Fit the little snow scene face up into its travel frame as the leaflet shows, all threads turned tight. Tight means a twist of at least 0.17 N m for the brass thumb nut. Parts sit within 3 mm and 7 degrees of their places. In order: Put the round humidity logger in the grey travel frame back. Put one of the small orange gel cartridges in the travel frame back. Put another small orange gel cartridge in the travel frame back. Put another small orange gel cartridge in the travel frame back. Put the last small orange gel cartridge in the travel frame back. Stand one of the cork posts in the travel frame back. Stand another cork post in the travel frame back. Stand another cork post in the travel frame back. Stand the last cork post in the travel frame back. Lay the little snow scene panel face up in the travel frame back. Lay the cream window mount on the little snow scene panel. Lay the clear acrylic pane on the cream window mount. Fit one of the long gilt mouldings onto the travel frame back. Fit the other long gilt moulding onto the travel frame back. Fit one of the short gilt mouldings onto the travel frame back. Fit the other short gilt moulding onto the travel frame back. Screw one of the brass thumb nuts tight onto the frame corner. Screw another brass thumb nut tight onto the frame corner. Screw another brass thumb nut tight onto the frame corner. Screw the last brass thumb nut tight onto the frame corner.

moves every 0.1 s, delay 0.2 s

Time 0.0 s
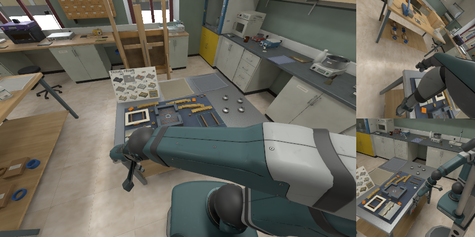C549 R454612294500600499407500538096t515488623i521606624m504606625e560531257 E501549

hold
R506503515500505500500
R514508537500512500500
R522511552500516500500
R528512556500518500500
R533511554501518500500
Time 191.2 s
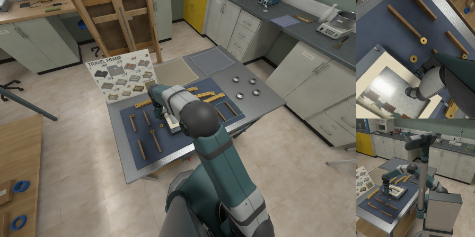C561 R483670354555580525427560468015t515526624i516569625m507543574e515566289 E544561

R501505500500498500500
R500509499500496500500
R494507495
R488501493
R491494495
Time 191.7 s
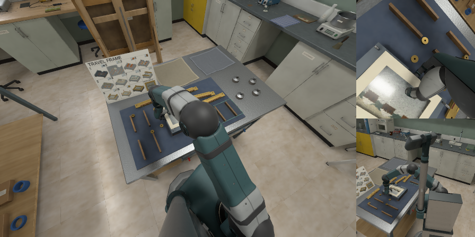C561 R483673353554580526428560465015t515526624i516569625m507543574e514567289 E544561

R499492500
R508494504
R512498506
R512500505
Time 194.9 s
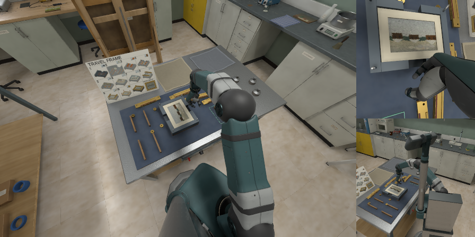C561 R539667373554580473428560535016t515525624i516569625m507543574e544568301 E544561

R555499520500524500500
R555499520501524500500
R555500520501524500500
R553502518500522500500
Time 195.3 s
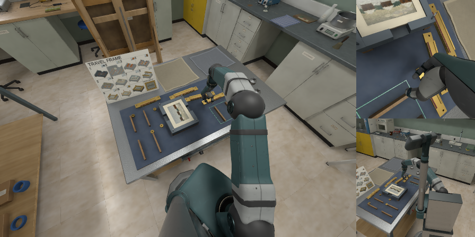C561 R566667382538580454449560561016t515525624i516569625m507543574e556577306 E544561

R542513514500517500500
R528521509500511500500
R513516505501505500500
R503506502501502500500
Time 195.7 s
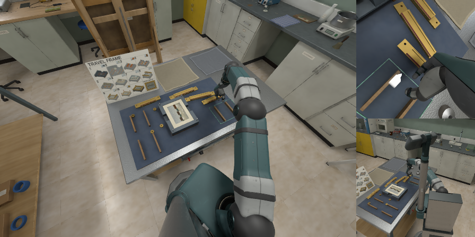C561 R581672387527579445464561571016t515525624i516569625m507543574e566593310 E544561

hold
hold
R500511499
R500521497
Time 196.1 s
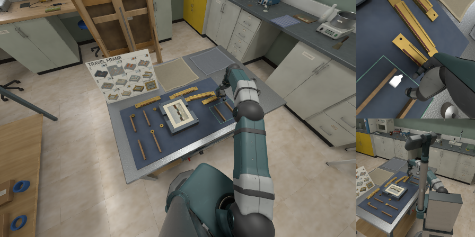C561 R581673387526580446465560572016t515525624i516569625m507543574e567594311 E544561

R502519492
R505509488
R504502491
hold
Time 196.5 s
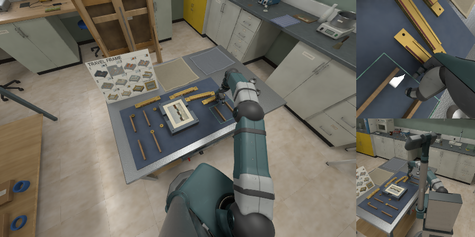C561 R583680383526580446465560572016t515525624i516569625m507543574e567593310 E544561

hold
Rt500505500i499495500
hold
Ri500495500
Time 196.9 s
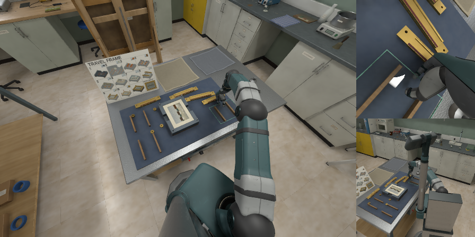C561 R583680383527580446465560572014t515526624i515568625m507543574e568591310 E544561

Rt500504500i500501500
Ri500501500
Rt500504500
Rt500504500
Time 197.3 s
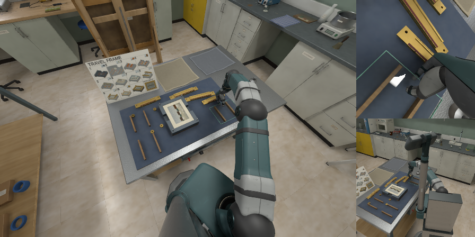C561 R582680383527580446465560572008t515532624i515566626m507543574e568592310 E544561

Rt500504500
Rt500504500
Rt500504500
Rt500502499i500495499
Rt500505498i501491498m500500498
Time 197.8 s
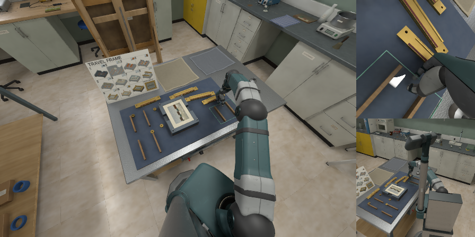C561 R582680383527580446465560572003t515537625i515566626m507544574e568592310 E544561

Rt501508497i502488497m500500497
Rt501509497m500500497
Rt501509497m500500497
Rm500500497
Rt501509497m500500497
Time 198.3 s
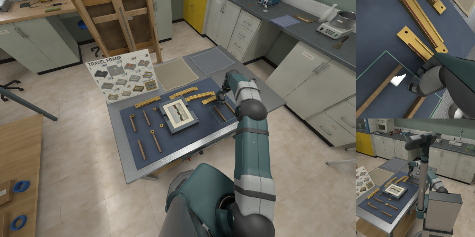C561 R582680383526580446465560571001t515537624i516562625m507544570e568592310 E544561

Rm500500497
hold
R500499500m500500497
R501494499
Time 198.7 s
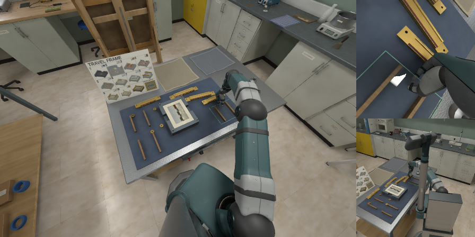C561 R582680383526580446465561571000t515537624i516562625m507544567e568592310 E544561

R501487499m500500497
R502480497
R503476494
R505472491m500501499
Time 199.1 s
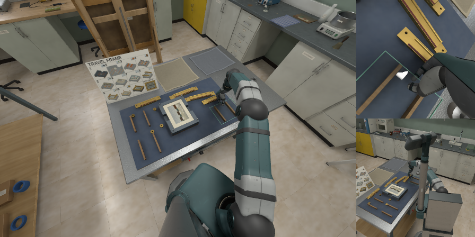C561 R583675383527580446465560571000t516540623i516559624m507544563e568588309 E544561

R506470488
R508472485
R509475482
R509479481
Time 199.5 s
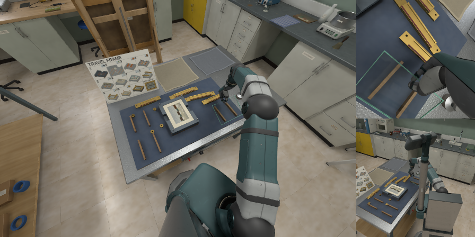C561 R585664379527580446465560572000t516542622i516558624m507545563e568576304 E544561

R508479483
R506470489
R503458494
R502452496
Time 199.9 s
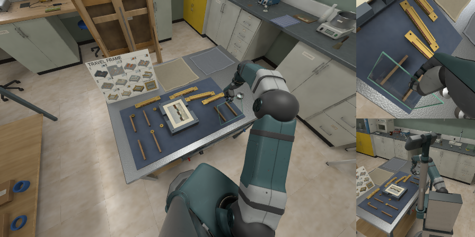C561 R589653371527580446465560572000t516542622i516557624m507545562e569565298 E544561

R501454497
R501472498
hold
R500500500
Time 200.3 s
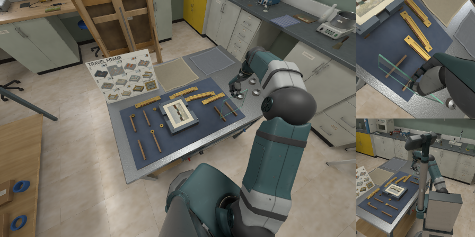C561 R589635370527580446465560572000t516542622i516557624m507545562e569559294 E544561

R500500500t501505499
R498497500
R490488499500496500500
R480479498500492500500i500495499
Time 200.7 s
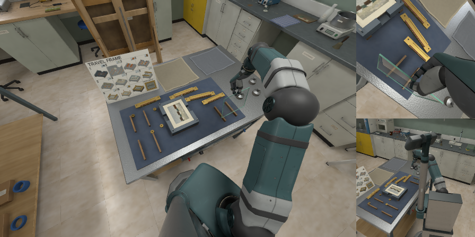C561 R589635369527580446465560572000t516542623i516557624m507545562e569559294 E544561

R467483497500487500500
R458493496500483500500t501505498
R455499497500482500500t501506498i501494498
R454500496500482500500
